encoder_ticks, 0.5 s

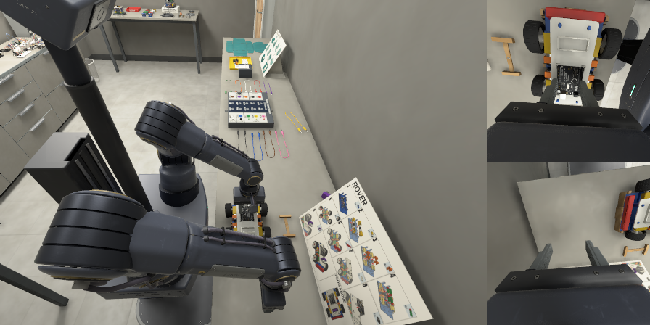R joints -19 8 -24 118 -20 55 8, 359 -271 192, 0 0 -100, 2 100 0, 66. L joints -81 59 -64 121 47 47 79, 334 39 102, 1 1 -100, -100 1 -1, 43. Torso joints 524. Base. Camera 263 -437 853, 7 70 -71, 100 -5 4
1833,2140,1773,3388,1816,2673,2137,66,1131,2714,1321,3427,2580,2577,2944,43,524,0,0,2048

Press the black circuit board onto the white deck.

1832,2140,1773,3386,1817,2675,2137,66,1160,2730,1356,3430,2606,2546,2924,43,523,0,0,2048
